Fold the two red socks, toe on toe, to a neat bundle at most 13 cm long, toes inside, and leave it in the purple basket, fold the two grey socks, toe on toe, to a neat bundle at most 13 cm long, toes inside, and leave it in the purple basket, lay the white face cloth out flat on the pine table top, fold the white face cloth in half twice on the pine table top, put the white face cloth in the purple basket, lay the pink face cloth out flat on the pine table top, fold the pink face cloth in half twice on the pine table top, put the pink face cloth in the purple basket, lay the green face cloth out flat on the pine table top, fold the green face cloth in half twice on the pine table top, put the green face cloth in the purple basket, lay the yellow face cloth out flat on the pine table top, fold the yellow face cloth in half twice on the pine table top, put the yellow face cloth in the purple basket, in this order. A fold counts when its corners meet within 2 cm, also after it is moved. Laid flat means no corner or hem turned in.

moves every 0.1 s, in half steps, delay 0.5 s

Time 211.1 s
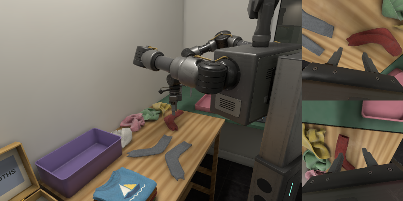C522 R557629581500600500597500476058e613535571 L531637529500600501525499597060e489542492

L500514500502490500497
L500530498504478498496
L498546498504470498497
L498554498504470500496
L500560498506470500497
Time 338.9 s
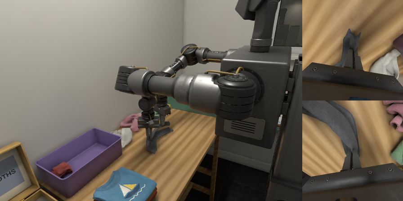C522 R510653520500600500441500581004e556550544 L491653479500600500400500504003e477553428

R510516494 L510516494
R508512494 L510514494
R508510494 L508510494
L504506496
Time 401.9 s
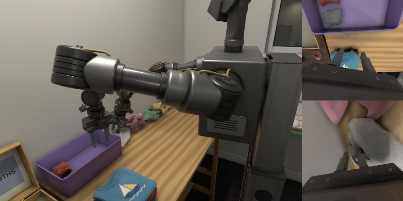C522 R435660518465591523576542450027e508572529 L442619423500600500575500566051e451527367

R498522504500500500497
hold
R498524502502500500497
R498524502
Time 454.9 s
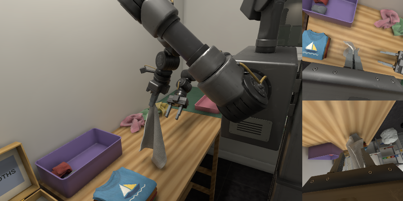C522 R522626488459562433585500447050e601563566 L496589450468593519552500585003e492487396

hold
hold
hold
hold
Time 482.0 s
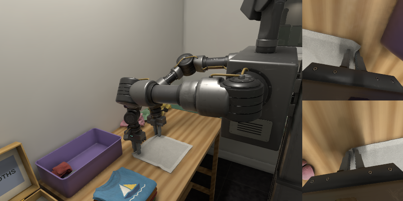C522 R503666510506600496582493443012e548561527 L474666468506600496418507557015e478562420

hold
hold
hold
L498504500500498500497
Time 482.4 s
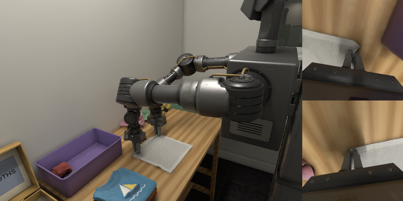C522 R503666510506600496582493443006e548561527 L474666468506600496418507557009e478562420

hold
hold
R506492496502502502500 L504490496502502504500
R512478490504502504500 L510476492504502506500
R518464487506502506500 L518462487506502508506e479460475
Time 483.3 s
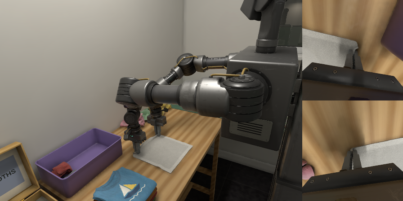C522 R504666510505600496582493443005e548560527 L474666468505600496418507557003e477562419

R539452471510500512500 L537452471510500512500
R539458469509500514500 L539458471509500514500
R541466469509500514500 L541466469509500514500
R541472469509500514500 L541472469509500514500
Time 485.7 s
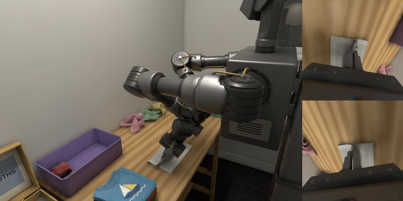C522 R538657484464590525573543448005e537554505 L508657442464590525427457552003e485556431

R529522481 L527524483498500500500
R531522483498500500500 L527522481
R527518483 L525518485498500498500
R520512487498500498500 L518512487498500498500
R516508489 L514510489
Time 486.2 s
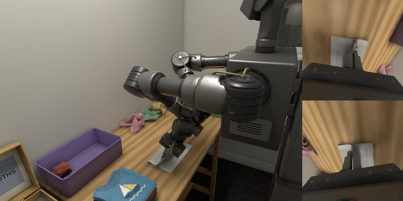C522 R538657483465590525573543448005e537555504 L508657442464590525427457552003e486556431

R514508491 L514508491
R514508493500500498500 L512506492498500500500
R510506494 L508504494
R506502496 L506504496
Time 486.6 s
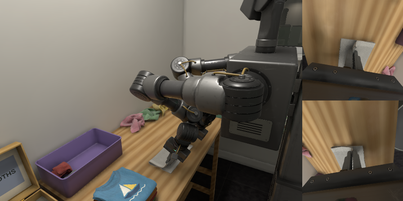C522 R544661480465591524574542447005e536561498 L514661439465590524427457553003e491562436

L502502498500500498500
hold
R500500500
hold
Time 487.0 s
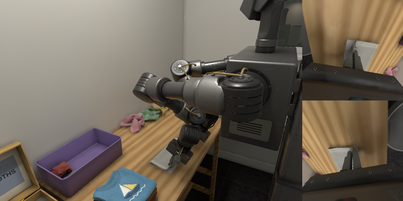C522 R547663478466591523574541447005e535563495 L516663437465591523426459553003e494565438

hold
L502500498
R502500500498500500510 L504500496500500500510
R502500498498500500506 L506500496500500500508
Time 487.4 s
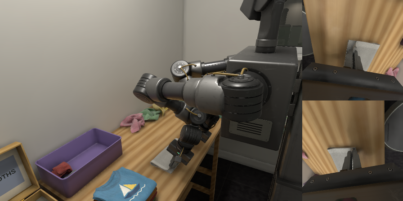C522 R548663477466591523574541447005e535564494 L517663436466591522426459553003e493565438

R502500498500500500500
hold
R500500500500500500511 L500500500500500500511
R500498500500500500500
R502498500500500500513 L502498500500500500513
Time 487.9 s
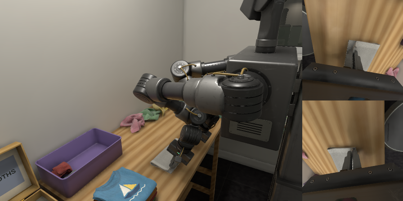C522 R548663477466591523574541447005e535564495 L517663436466591523426459553009e494565438

R510494494498500498500 L510494494498500498500
R518492489498500496500 L516490487496500496500
R521486485496500494500 L521488485496500494500
R520482487496500494505 L520484487496500494504
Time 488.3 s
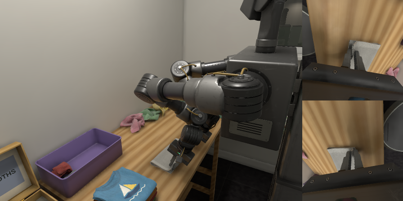C522 R548663477466591523574541447011e535564494 L518663436466591523426459553011e495565439

R512474496494500490500 L512474494492506494500
R506466504492500488503 L504464502488512492503
R497458514490500488500 L498456510488516490500
R497454516490500488500 L493452514488516490503
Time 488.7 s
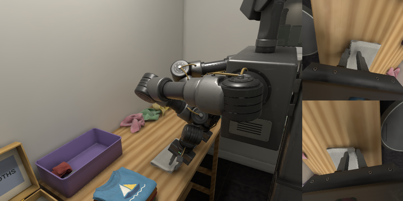C522 R550662476468592522575539446024e535563493 L519662435467592521425461554024e495565439

R495452518490500488500 L493452514488516490500
R497452520490500488503 L493454516488518490500
R495458528488498492500 L495462522490524490500
R495464536488498494500 L493472530492532492500
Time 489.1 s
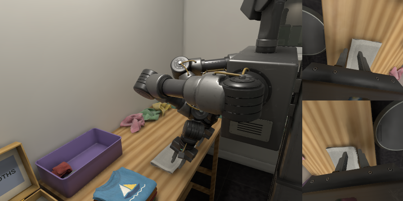C522 R552657475473595519577533445032e535558498 L522658433472594518426467558031e493560438

R494468544486498495500 L493478536494536494500
R494468550486498497500e584470611 L491480540496538494503
R494468554486498497500e592472605 L492480542496538492500
R494468556486498497503e600474600 L492480542496538492500
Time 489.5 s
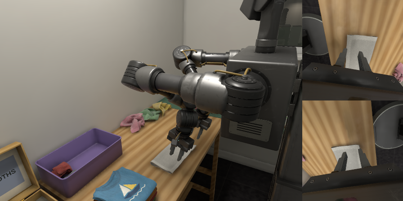C522 R552648479481597512579523443035e541547515 L521648436481597513431477569034e483548428

R494470556486498497500 L492482542496536494500
R496470556486498497500 L491482540496536494500e494482488
R496472552486496497500 L493484540496538494500e494484490
R496476546486496497500 L493486534496538494503e498488494
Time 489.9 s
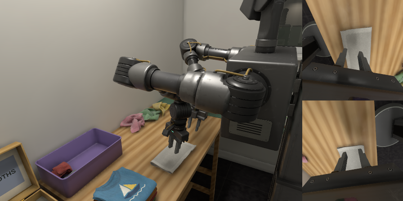C522 R551641487484599504581515443035e554541535 L519643442489599512447484584034e477544420

R497482538486498497500 L495490528496538494500e498492496
R497484530486498497503 L495490522496534494500e500492498
R497490518 L500494512498522496500
hold
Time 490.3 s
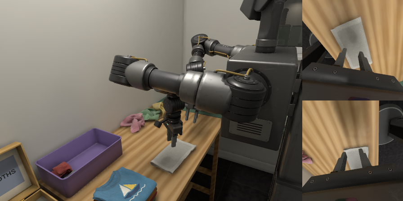C522 R550636496486599495582509443038e574536553 L518640450496599511466488593037e475541416

hold
R500498498
hold
L500500500
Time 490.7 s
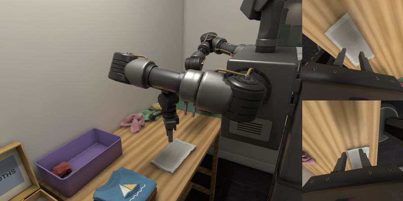C522 R549631506488598484583501444041e589535561 L516637457503600508494492600040e475539415

hold
hold
hold
R501512480506502500500
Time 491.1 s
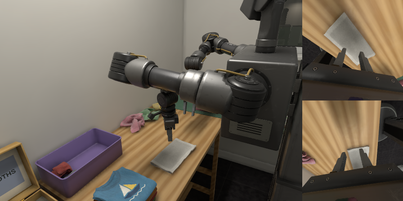C522 R549631507488598483583500445041e590535562 L517637457504600508498493600040e475538415

R499526462512502500500
R500540440514502501500
R499546428516502503500
R499552418516504503500
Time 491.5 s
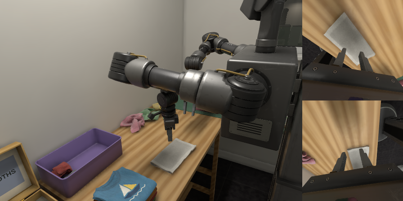C522 R549630507488598483583500445041e590535562 L517637457504600508497493600040e475538415

R499554416516504503503
R501556414516502501500e373542369
R499556418516502503500e385544360
R499552430516502503500e407540365
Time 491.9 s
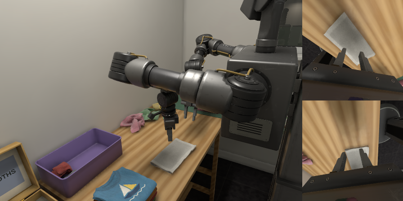C522 R549636499488599490582504444041e580537557 L517637457504600507497493600040e475538415

R496548442514502503500e434542384
R497542462510502500500
R495536482
R494532492
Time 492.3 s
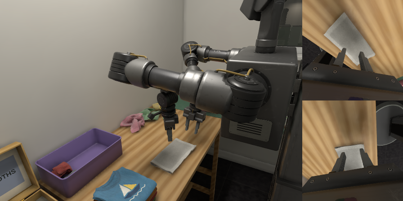C522 R549647482487599501581512443044e555545536 L517637457504600507497493600040e475539415

R494530496
R496528494
R496524494
R496522494
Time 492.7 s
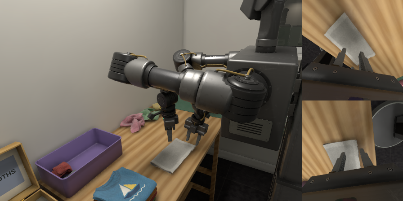C522 R548656472486598510580517443044e541554514 L516637457504600508497492600040e475538415

R496518498
R494510502
R492502506
R488500508
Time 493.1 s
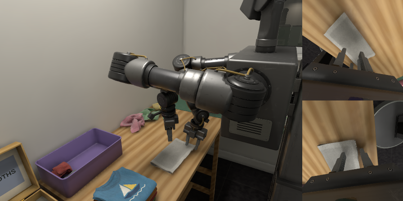C522 R547662471486598510580517443044e540560512 L517637457504600508497493600040e475538415

R484500509
R482500511
R484498511
R486498509
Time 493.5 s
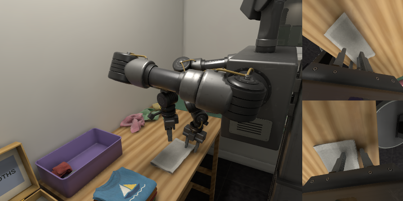C522 R546665471486598510580517443044e541563512 L517637457504600508497493600040e475538415

R490500508
R494500504
R498500502
hold
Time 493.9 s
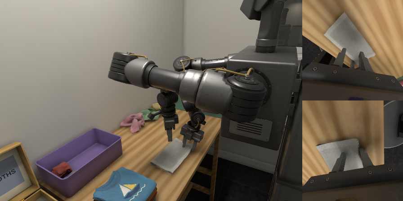C522 R543665472486598510580517443044e542562515 L517637457504600508497493600040e475538415

hold
R500498500
R498496502
R496496504
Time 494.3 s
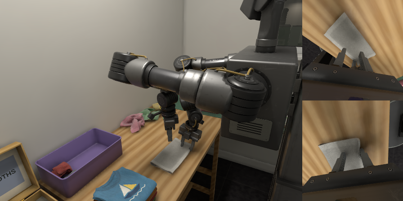C522 R541665474486598510580517443044e542562517 L517637457504600508497493600040e475538415

R494498504
R492500504
R492500506
R494500506
R494500504
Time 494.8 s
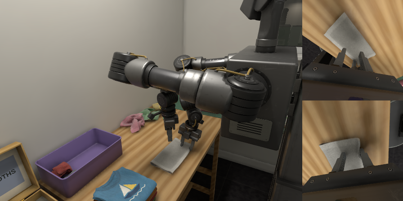C522 R540664474486598510580517443044e542561517 L517637457504600508497493600040e475538415

hold
hold
hold
R502500500500500500496 L498506490498486500497
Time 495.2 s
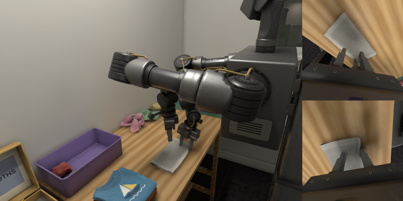C522 R539664475486598510580517443044e543561518 L517637457504600508497493600040e475538415

L499512480496470500496
R504500498 L499518470494462500500
R504500496 L497520464494462502500
R504500496500500500496 L495524460494462502500
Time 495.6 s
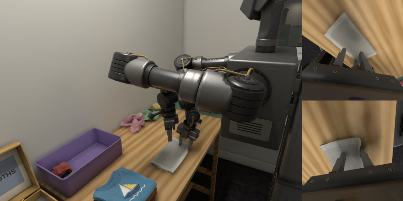C522 R538664475486598510580517443044e543561518 L517637457504600508497493600040e475538415

R504502496 L498528456496460502496
R506502496500500500496 L500530454496460502500
R506502496 L500530454494462502500
R506500496500500500496 L500530456494462502500e492520490
